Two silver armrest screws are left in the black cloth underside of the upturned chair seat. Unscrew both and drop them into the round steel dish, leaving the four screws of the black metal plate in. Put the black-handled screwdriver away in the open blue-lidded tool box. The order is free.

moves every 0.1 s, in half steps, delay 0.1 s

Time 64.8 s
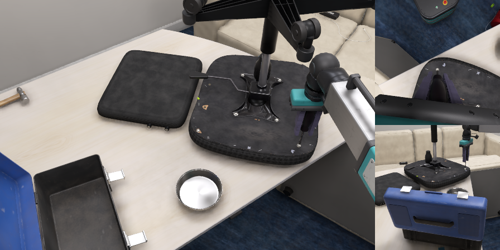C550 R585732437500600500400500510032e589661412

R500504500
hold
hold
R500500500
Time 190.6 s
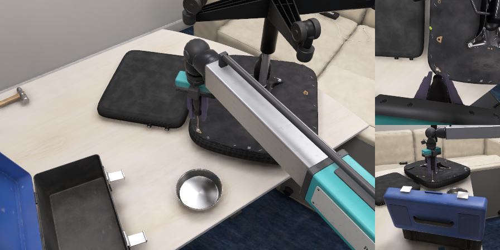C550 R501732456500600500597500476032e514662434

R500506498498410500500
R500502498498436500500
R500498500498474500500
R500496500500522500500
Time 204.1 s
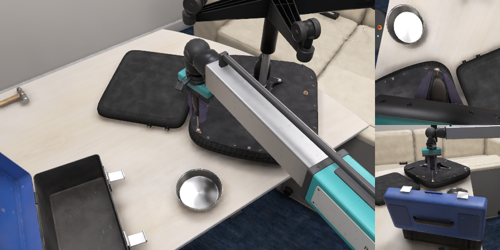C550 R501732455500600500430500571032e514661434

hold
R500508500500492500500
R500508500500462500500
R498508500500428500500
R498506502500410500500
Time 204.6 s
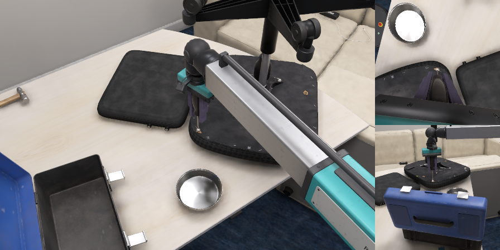C550 R501732455500600500423500564032e514661434

R498506500500406500500
R498506500500406500500
R498506500500406500500
R498506500500406500500
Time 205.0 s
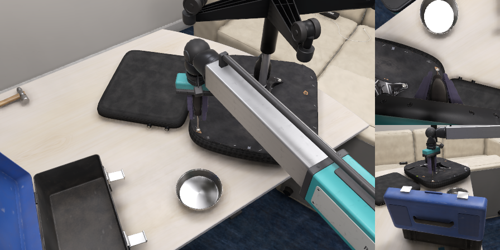C550 R501732455500600500400500504032e514661434

R500506500500406500500
R498506500500408500500
R498506500500408500500
R500506500498406500500
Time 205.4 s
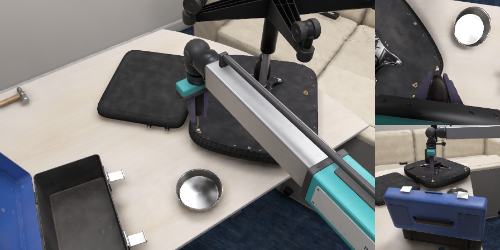C550 R501732455500600501415500448032e514661434

R500506500498406500500
R500506500500406500500
R498506500500406500500
R498506500500408502500
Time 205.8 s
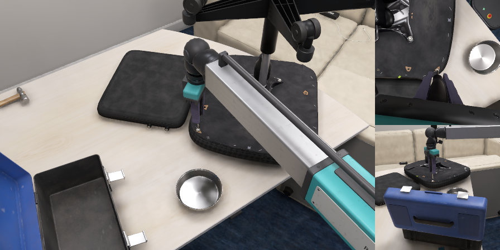C550 R501732455500600500473500404032e514661434

R496506499500408502500
R496506499500406502500
R496504499500406502500
R496506497500406502500
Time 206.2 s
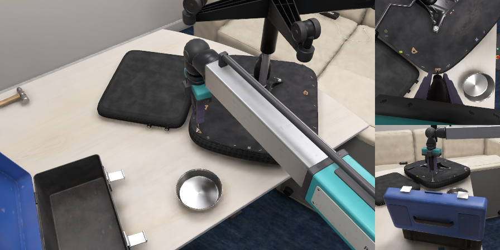C550 R501732456501600500531500405032e514661434

R498506498500406502500
R498506498498406500500
R498506498498408500500
R498504498498408500500
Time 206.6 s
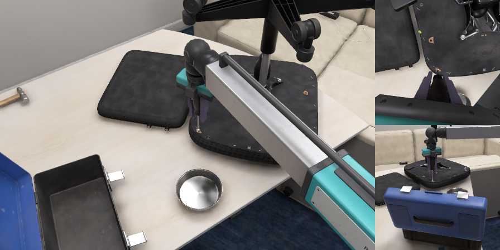C550 R501732456500600501588500452032e514661434

R499504496498406502500
R499504496498408500500
R500502498498434500500
R500496498498470500500
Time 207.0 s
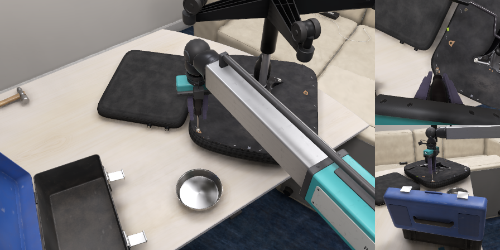C550 R501732456500600501599500516032e514661433

R500496498498518500500
R500496500500560500500
R500498500500584500500
R500498500500592500500
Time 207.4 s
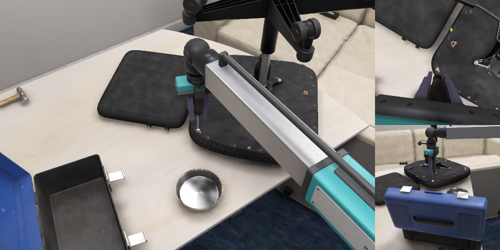C550 R501732455500600500600500509032e514661434

R500498500500592500500
R500498500500592500500
R500500500500592500500
R500500500500592500500
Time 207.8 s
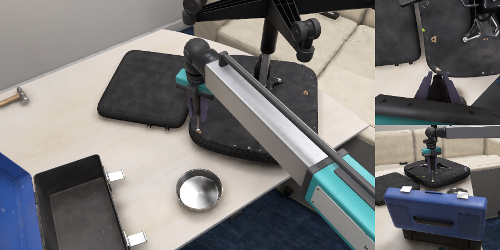C550 R501731455500600500583500445032e514661434

R500500500500592500500
R500500500500592500500
R500500500500592500500
R500500500500592500500
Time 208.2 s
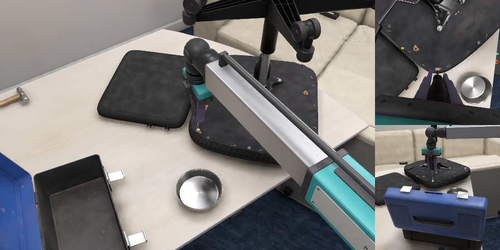C550 R501732455500600500531500405032e514661434

R500500500500592500500
R500500500500592500500
R500498500500592500500
R500498500500590500500
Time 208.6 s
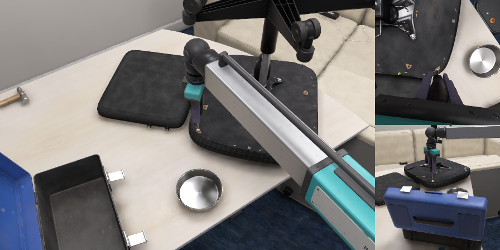C550 R501732455500600500473500404032e514661434

R500500500500590502500
R500500500500592502500
R500500500498592500500
R500500500498572500500
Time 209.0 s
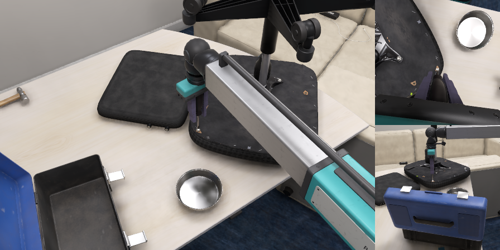C550 R501732455500600500419500441032e514661434

R500504500500536500500
R500506500
hold
R500504502500500500500
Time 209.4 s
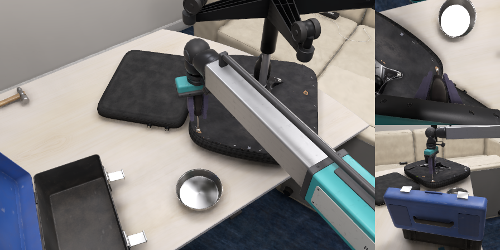C550 R501732455500600500402500478032e514661434

hold
hold
hold
hold
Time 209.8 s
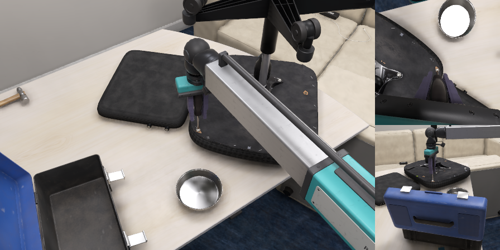C550 R501732455500600499402500479032e514661434

R500500502
R500496502
hold
hold
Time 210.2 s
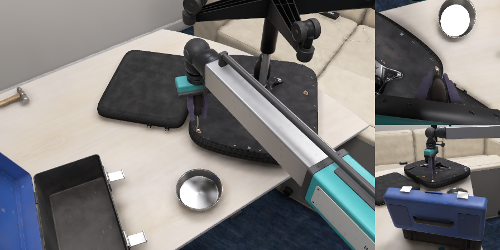C550 R501732455500600500402500479032e514661434

hold
R500498500
R500498500500502500500
R504498501500510500500
R508498500500522500500
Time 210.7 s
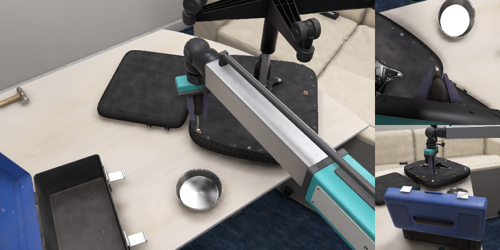C550 R501732456500600500402500480032e514661434

R514500501500536500500
R518502502500544500500
R516510501500538500500
R510514500500526500500
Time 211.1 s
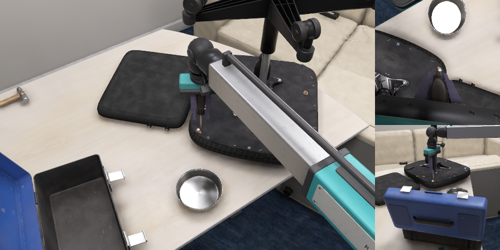C550 R504732456500600500400500506032e516661434

R504514501500512500500
R502510500
R500508500
R500508500500500500500
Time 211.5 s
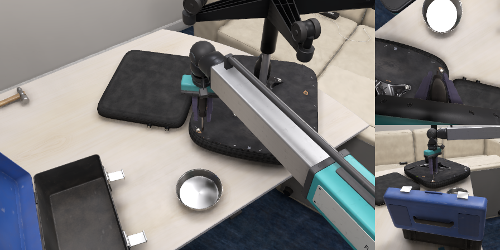C550 R505735456500600500401500514032e517663434

R498510500
R498514500
hold
hold
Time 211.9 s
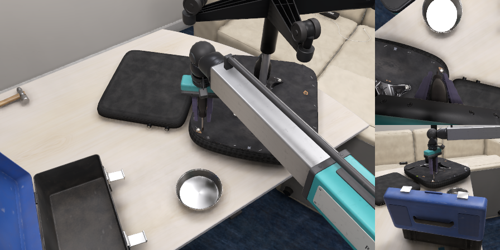C550 R505735456500600500401500514032e517664434

R497514495
R495514493
hold
hold
hold
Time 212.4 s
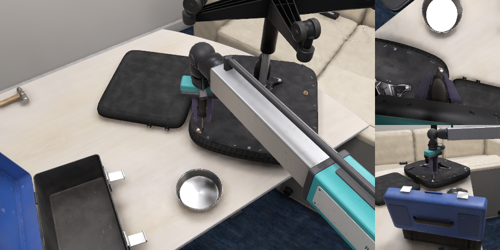C550 R505735456500600502401500514032e517664433

R495514493
R493514492
hold
hold
hold
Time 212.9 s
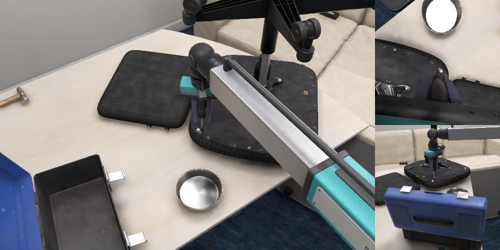C550 R505735455501600502401500514032e517664433

R498508498
R498502498
R500496498
R500492498
R496486501
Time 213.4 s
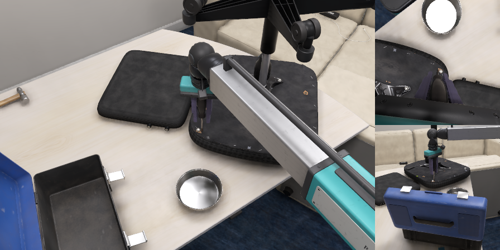C550 R504735455500600500401500514032e517663433

R491482502
R487486503
R485492503
R487498501
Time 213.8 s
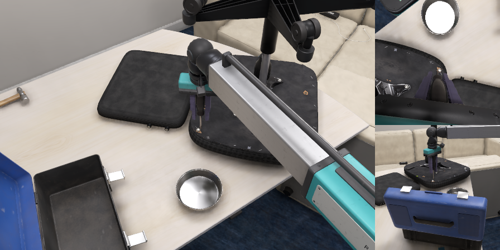C550 R503732455500600500401500514032e516661434

R492502500
R496502501
hold
hold
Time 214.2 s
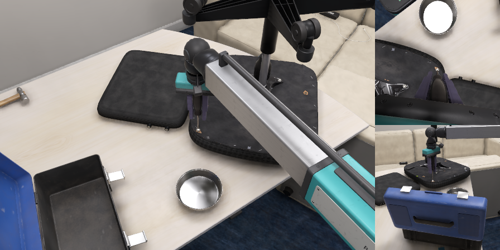C550 R501732455500600500401500514032e514661434

hold
R500504500
R500508500
hold
hold
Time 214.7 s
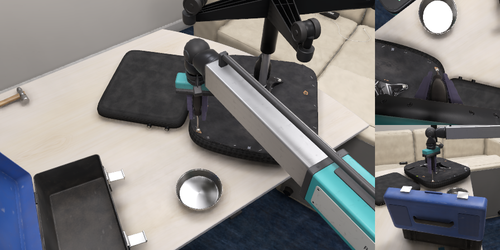C550 R501732455500600500401500514032e514661434

R500506500500464500500
R502506500500426500500
R502506500500410500500
R502506500500408500500
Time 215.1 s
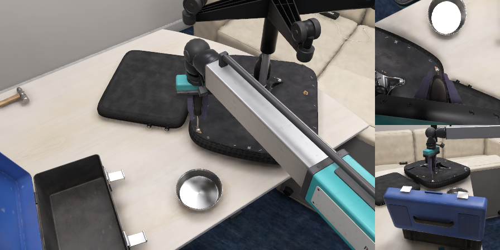C550 R501732455500600500401500489032e514661434

R500506500500408498500
R500506500500408498500
R500506500500408498500
R502506500500408500500
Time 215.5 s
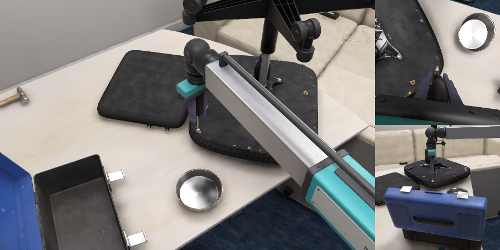C550 R501732455500600500428500430032e514661434

R500506500500408500500
R500506502500408500500
R500506502500408500500
R500506500500408500500
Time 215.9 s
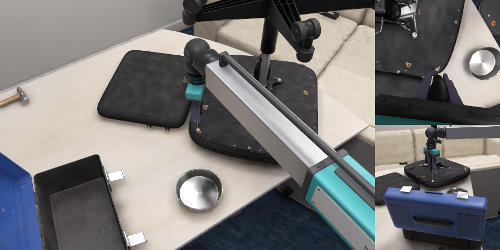C550 R501732455500600500486500401032e514661434

R500506500502408500500
R500506500502408500500
R500506500500408500500
R500506502500408500500
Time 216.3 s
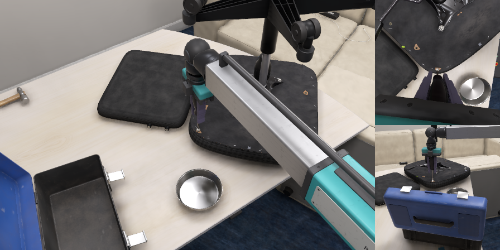C550 R501732455500600500550500413032e514661434

R500506500500408500500
R500506500500408500500
R498506500500408500500
R498506500500408500500
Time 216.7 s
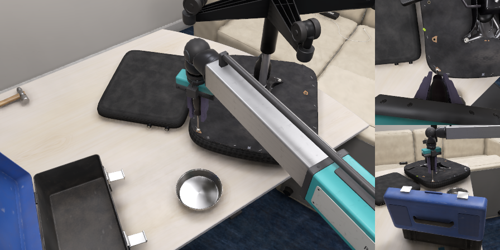C550 R501732455500600500593500462032e514661434

R500506500500408500500
R500504500500424500500
R500498500500458500500
R500494500500502500500
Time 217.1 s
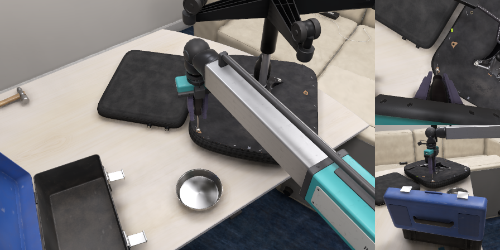C550 R501732455500600500597500523032e514661434

R500494500500550500500
R500496500500580500500
R500500500500590500500
R500500500500590500500
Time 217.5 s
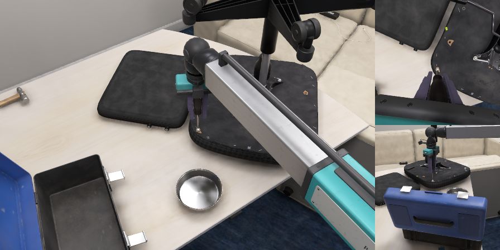C550 R501731455500600500600500496032e514660434

R500500500500590500500
R500500500500590500500
R500500500500590500500
R500500500500590500500
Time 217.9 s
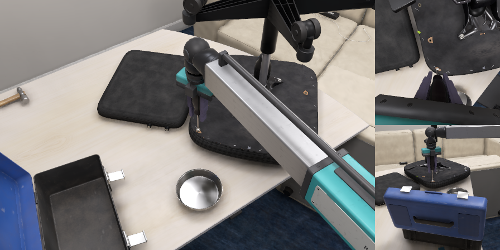C550 R501731455500600500582500443032e514661434

R500500500500592500500
R500500500500592500500
R500500500500590500500
R500498500500590500500
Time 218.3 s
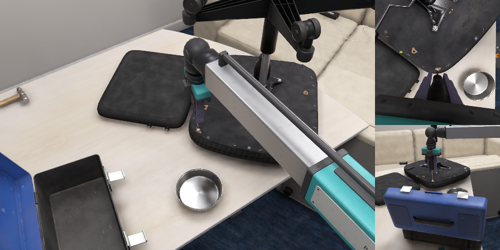C550 R501731455500600500521500402032e514661434

R500498500500592500500
R500500500500592500500
R500500500500590500500
R500500500500590500500
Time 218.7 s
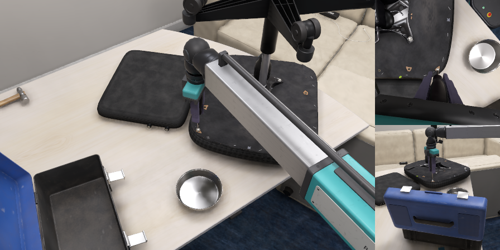C550 R501731456500600500464500407032e514661434

R500500498500592502500
R500500498500592502500
R500500500500580500500
R500504500500546500500
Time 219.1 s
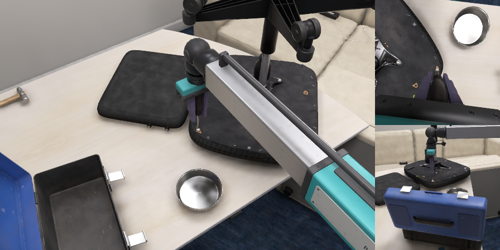C550 R501732455500600500410500457032e514661434

R500508500500516500500
hold
hold
R500506500498462500500
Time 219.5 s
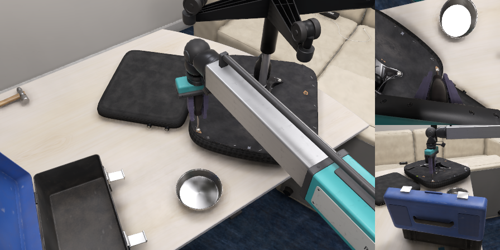C550 R501732455500600501403500476032e514661434

R500506500500424500500
R500506500500408500500
R500506500500408500500
R500506502500406500500
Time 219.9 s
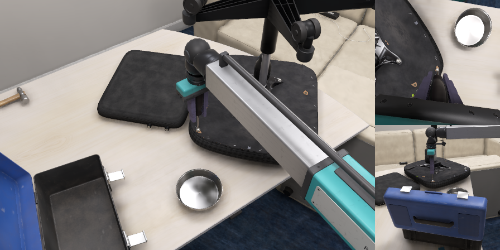C550 R501732455500600500421500439032e514661434

R500506500500406500500
R500506500500406500500
R500506500500406500500
R500506500500406500500
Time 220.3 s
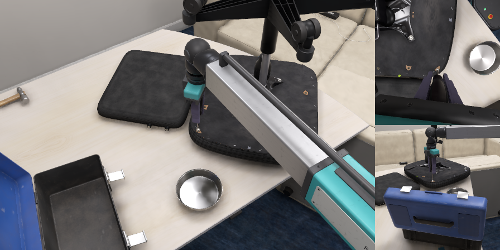C550 R501732455500600500475500403032e514661434

R500506500500406500500
R500506500500406500500
R500506500500406500500
R500506500500406500500
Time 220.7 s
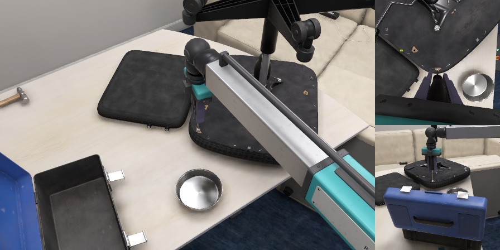C550 R501732455500600500541500409032e514661434

R500506500500406500500
R500506500500406500500
R500506500500406500500
R500506500500406500500
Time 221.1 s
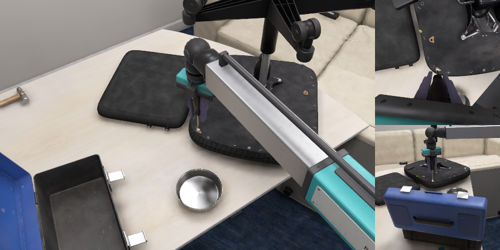C550 R501732456500600500588500453032e514661434

R500506500500406500500
R500506500500408500500
R500502500500436500500
R500496500500474500500
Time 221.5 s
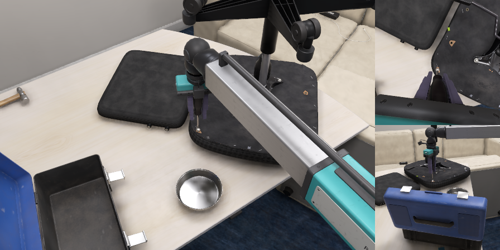C550 R501732455500600500598500517032e514661434

R500494500500522500500
R500494500500564500500
R500498500500586500500
R500500500500592500500
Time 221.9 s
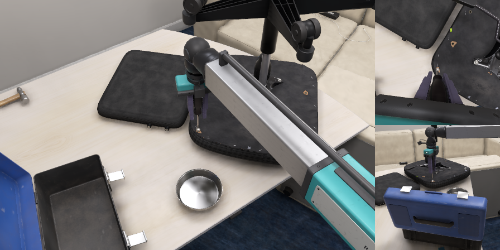C550 R501731455500600500599500515032e514660434

R500500500500592500500
R500500500500592500500
R500500500500590500500
R500500500500590500500
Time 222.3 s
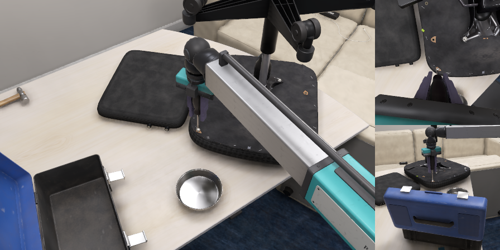C550 R501731455500600500583500444032e514660434

R500500500500592500500
R500500500500592500500
R500500500498592500500
R500500500498592500500
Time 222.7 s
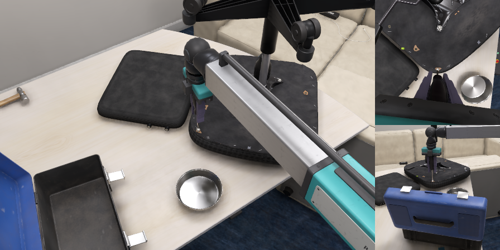C550 R501731456500600500530501405032e514661434

R502500500500592500500
R500498498500592500500
R500498498500592500500
R500500500500590500500
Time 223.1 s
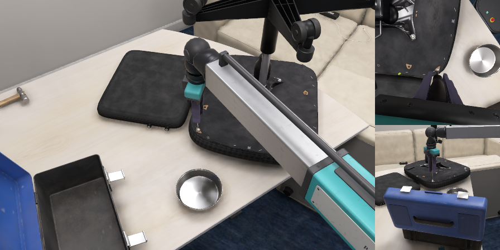C550 R501731455500600500464500407032e514661434

R500500500500590500500
R500500500500592500500
R500500500500592500500
R500502500500568500500
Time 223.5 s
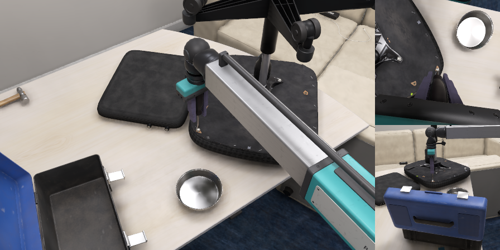C550 R501731455500600500414500449032e514661434

R500506500500532500500
R500506500
hold
hold
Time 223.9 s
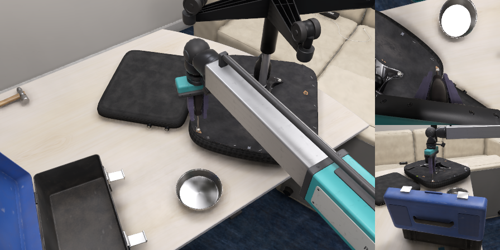C550 R501732455500600501403500477032e514661434

R500506500498462500500
R500506500500426500500
R500506500500408500500
R500506500500406500500
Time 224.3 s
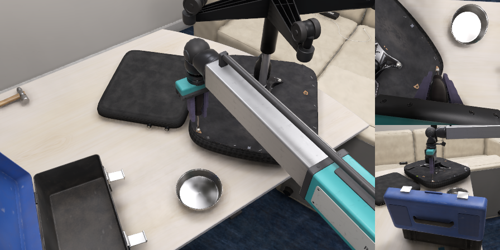C550 R501732455500600501415500447032e514661434

R498506500498406500500
R498506500498406500500
R498506500500406500500
R500506500500406500500
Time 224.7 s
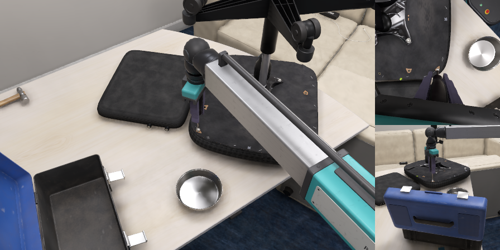C550 R501732456500600500466500406032e514661434

R500506500500406500500
R500506500500406500500
R500506500500406500500
R500506500500406500500
